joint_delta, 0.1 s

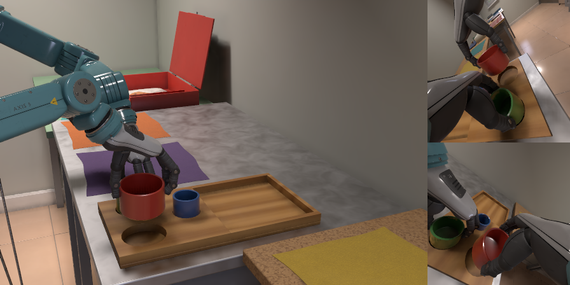R joints 55 57 -57 111 50 -62 42, 513 -237 123, -2 11 -99, 98 20 0, 77, tips 14 -1 125, 21 91 126, 5 91 125. L joints 68 2 -81 76 49 -55 24, 485 -129 66, -4 -3 -100, -62 78 0, 63, tips 16 -5 125, 21 -82 125, 5 -83 125. Torso joints 333. Base. Camera 576 -1049 498, 8 94 -34, 100 -9 0

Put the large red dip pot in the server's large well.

R500500500501500499500485t501528500i498481499m500490499 L496494486509459495522485t501470497i499520497m500511498 B500500500
